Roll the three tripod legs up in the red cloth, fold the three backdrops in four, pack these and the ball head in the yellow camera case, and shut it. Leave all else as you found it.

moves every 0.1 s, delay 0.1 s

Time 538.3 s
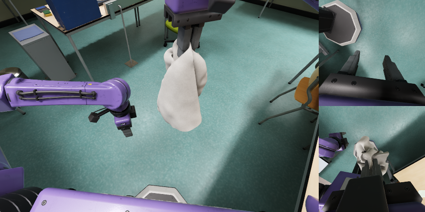C554 R519552321499600500594501533009e587528282 L471633316500600500476500597061e393559293 E506554

B563506590
B563506590
B564506589
B564506589
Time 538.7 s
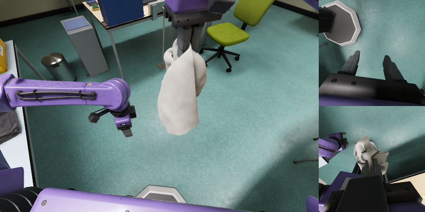C554 R519552321499600500594501533009e587528282 L471633316500600500476500597061e393559293 E506554

B563506588
B561506586
B560506584
B559505582
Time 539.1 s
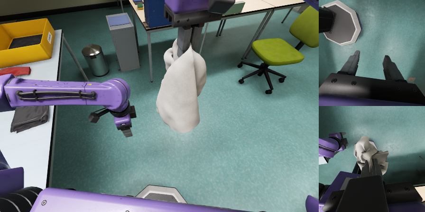C554 R519552321499600500594501533009e587528282 L471633316500600500476500597061e392559293 E506554

B557505579
B555505576
B552505573
B550504568
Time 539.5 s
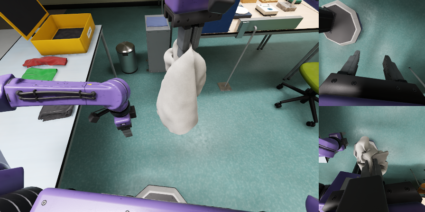C554 R519552321499600500594501533009e585528287 L471633316500600500476500597061e391559292 E506554

B546504563
B543503558
B540503553
B537502547
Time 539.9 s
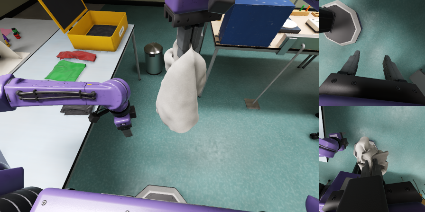C554 R519552321499600500594501533008e587528282 L471634316500600500476500597061e393559292 E506554

R501499499 L501500500 B533502543
B529502536
B525501531
B521501524
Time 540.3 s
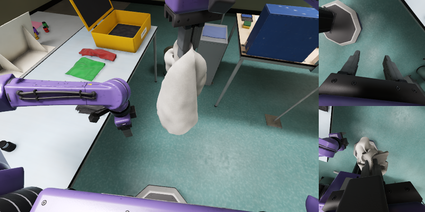C554 R519552321499600500594501533008e587528282 L472634316500600500476500597061e393559293 E506554

B517501519
B512501515
R501500499 B508501509
L501499499
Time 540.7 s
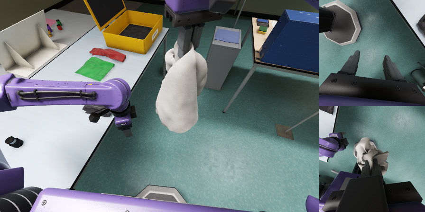C554 R519552321499600500594501533008e587528282 L472634316500600500476500597061e393559293 E506554

B506501502
B514501502
B527501501
B538500495
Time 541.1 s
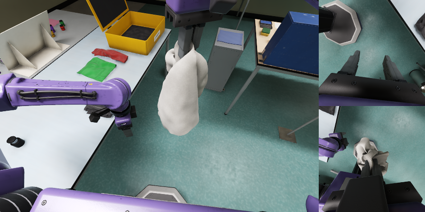C554 R519552321499600501594501533008e587528284 L472633317500600501476499597061e393559295 E506554

B549500491
B558499490
B565499490
B568498491
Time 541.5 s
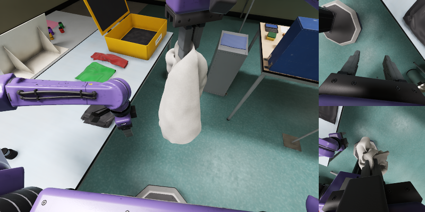C554 R519552321499600500594501533008e588528282 L472633316500600500476500597061e393559294 E506554

B570498494
B569498495
B566498497
B559498497
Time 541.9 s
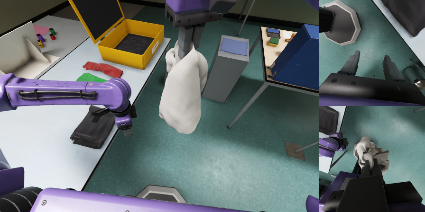C554 R519552321499600500594501533008e588528282 L472633316500600500476500597061e393559293 E506554

B551498499
B541498501
B530498502
B517498503
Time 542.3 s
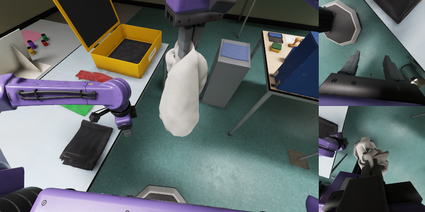C554 R519552321499600500594501533008e587528281 L472634316500600500476500597061e393559292 E506554

B506498505
B502498509
B502498515
B505498523
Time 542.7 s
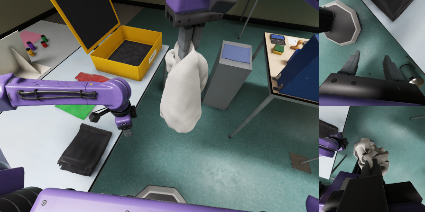C554 R519552321499600500594501533008e587528282 L472633316500600500476500597061e393559293 E506554

L499501502 B507499532
B509499540
B511499548
R498499498 B513499555
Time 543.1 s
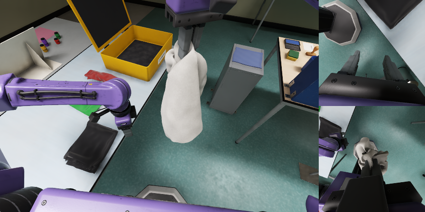C554 R519552321499600500594501533008e587528282 L472633316500600500476500597061e393559293 E506554

B514499563
R499500501 B515499570
L499500500 B517500576
B518500582
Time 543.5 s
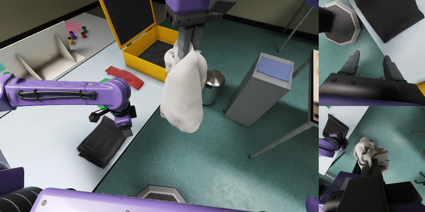C554 R519552321499600500594501533008e587528282 L472633316500600500476500597061e393559293 E506554

B519500587
L499500500 B520500591
R499500499 B521501595
R499500500 B521501598
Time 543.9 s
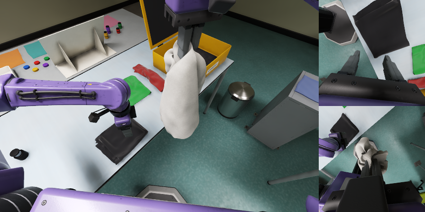C554 R519552321499600500594501533008e587528282 L472633316500600500476500597061e393559293 E506554

L499500500 B522501599
B522501599
B522501600
B521501598
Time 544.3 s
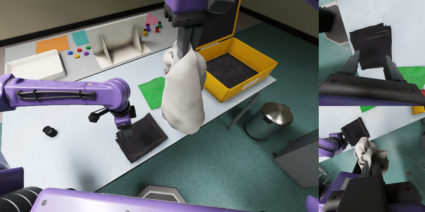C554 R519552321499600500594501533008e587528282 L471633316500600500476500597061e393559293 E506554

B521501595
B520501592
B520501589
B519501584
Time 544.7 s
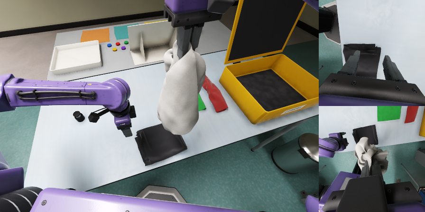C554 R519552321499600500594501533008e587528282 L471633316500600500476500597061e393559293 E506554

B517501578
B515501572
B514501564
R501499498 B513501556
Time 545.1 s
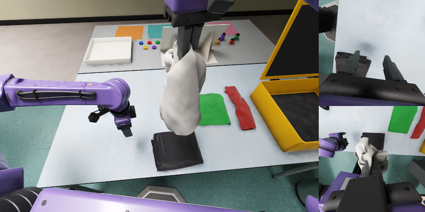C554 R519552321499600500594501533008e587528282 L471633316500600500476500597061e393559292 E506554

L501500500 B511501548
B510501539
B508500530
B505500521
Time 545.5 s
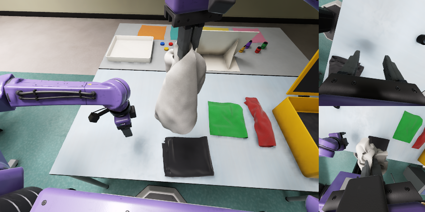C554 R519552321499600500594501533008e587528282 L472633316500600500476500597061e393559293 E506554

B503500512
R502499499 L502499499
hold
R502500500
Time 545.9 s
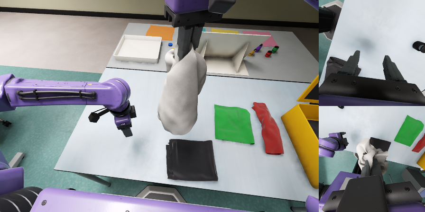C554 R519552321499600500594501533008e587528282 L472633316500600500476500597061e393559293 E506554

hold
hold
hold
hold
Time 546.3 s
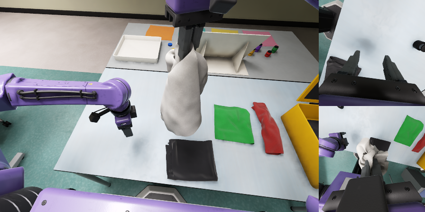C554 R519552321499600500594501533008e587528282 L472633316500600500476500597061e393559293 E506554

L500500500
hold
hold
hold
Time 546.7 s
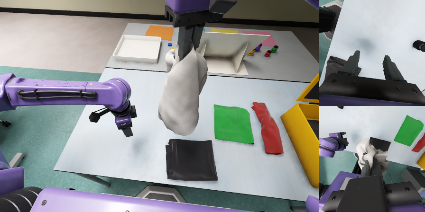C554 R519552321499600500594501533008e587528282 L472633316500600500476500597061e393559293 E506554

hold
hold
hold
hold
